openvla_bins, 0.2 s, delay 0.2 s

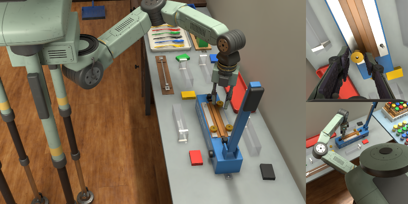R 246 -5 1257, -1 76 65, -96 -19 21, 32. Base. Camera 921, 1 -76 -66

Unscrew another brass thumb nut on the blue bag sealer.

128 128 128 127 198 189 68 128 128 128
